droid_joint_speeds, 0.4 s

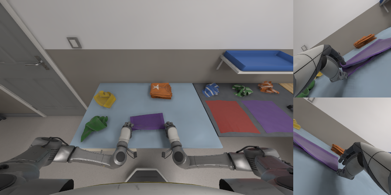R joints 21 46 -92 104 -63 -75 123, 452 -146 796, 65 10 -76, 76 4 65, 21, tips 15 31 134, 25 68 136, 6 69 135, -11 69 131. L joints 28 41 -101 103 -58 -83 124, 452 113 795, 65 -10 -76, -76 4 -65, 24, tips 15 -28 135, 25 -69 136, 6 -68 136, -12 -70 131. Torso joints 802. Base. Head 0 48. Camera 132 0 1499, 67 0 -74, 0 -100 0

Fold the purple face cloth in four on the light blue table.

[-0.02, 0.09, 0.02, 0.27, 0.17, 0.00, -0.19, 0.80, 0.000, 0.000, 0.000, 0.000, 0.000, 0.000, 0.000, 0.000, 0.000, 0.000, 0.000, 0.000, -0.01, 0.09, 0.02, 0.27, 0.14, -0.01, -0.17, 0.80, 0.003, -0.012, -0.003, 0.000, 0.000, 0.000, 0.000, 0.000, 0.000, 0.000, 0.000, 0.000, 0.000, 0.000, 0.000, 0.000, 0.00, 0.00]
